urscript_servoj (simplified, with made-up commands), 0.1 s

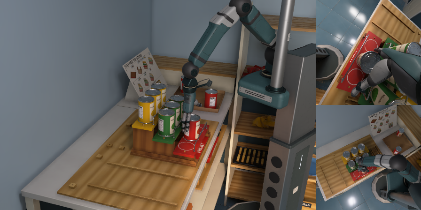R joints -70 38 108 34 -36, 215 405 177, 16 -58 -80, -21 77 -60, 96, tips 20 -13 123, 26 141 100, 4 145 109. Torso joints 805. Base. Camera -896 1641 969, 68 -61 -41, -67 -75 1
servoj([-1.2230, 0.6555, 1.8868, 0.5933, -0.6206])
rq_move(0)
set_thumb([0.020, -0.013, 0.123])
set_index([0.026, 0.141, 0.100])
set_middle([0.004, 0.145, 0.109])
set_torso([0.805])
set_base([0.000, 0.000, 0.0000])

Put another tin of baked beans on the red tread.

servoj([-1.2244, 0.5517, 1.8847, 0.7012, -0.6191])
set_thumb([0.020, -0.014, 0.122])
set_middle([0.005, 0.145, 0.109])
set_base([0.000, 0.000, -0.0002])
